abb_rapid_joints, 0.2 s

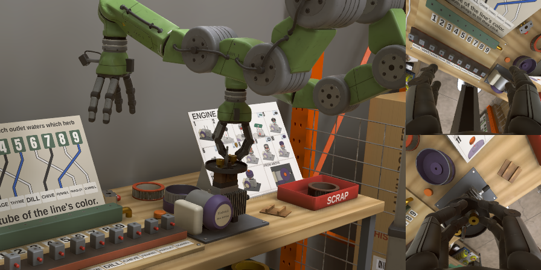R joints 12 -29 77 57 131 134 -92, 445 -273 194, -1 0 -100, -86 -51 1, 18, tips 18 -18 146, 18 17 146, -18 18 147, -18 -18 147. L joints -15 34 51 25 125 142 -122, 628 51 332, 0 0 -100, 14 -99 0, 126, tips 18 74 147, 18 -74 147, -18 -74 147, -18 74 147. Torso joints 848. Base. Camera -265 1408 635, 42 -88 -21, -90 -44 5
T_ROB_R: MoveAbsJ [11.7,-28.9,77.0,57.1,130.6,133.7,-91.7], vmax, fine, tool0;
T_ROB_R: g_MoveTo 18.5;
T_ROB_R: Set_thumb [18.4,-17.8,146.3];
T_ROB_R: Set_index [18.4,16.7,145.9];
T_ROB_R: Set_middle [-18.4,18.0,146.5];
T_ROB_R: Set_ring [-18.4,-18.1,146.7];
T_ROB_L: MoveAbsJ [-15.1,33.9,50.9,25.1,124.6,141.6,-121.9], vmax, fine, tool0;
T_ROB_L: g_MoveTo 126.1;
T_ROB_L: Set_thumb [18.4,74.0,146.6];
T_ROB_L: Set_index [18.4,-74.1,146.5];
T_ROB_L: Set_middle [-18.4,-74.1,146.5];
T_ROB_L: Set_ring [-18.4,74.1,146.5];
Set_torso [847.5];
Set_base [0.0,0.0,0.0];

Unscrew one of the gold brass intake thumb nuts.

T_ROB_R: MoveAbsJ [12.1,-29.2,74.3,61.5,129.2,135.4,-75.3], vmax, fine, tool0;
T_ROB_R: g_MoveTo 22.7;
T_ROB_R: Set_thumb [18.4,-19.5,146.8];
T_ROB_R: Set_index [18.4,19.6,146.3];
T_ROB_R: Set_middle [-18.4,19.3,146.4];
T_ROB_R: Set_ring [-18.4,-19.3,146.5];
T_ROB_L: MoveAbsJ [-15.1,33.9,51.0,25.1,124.6,141.6,-122.0], vmax, fine, tool0;
Set_base [0.1,0.0,0.0];
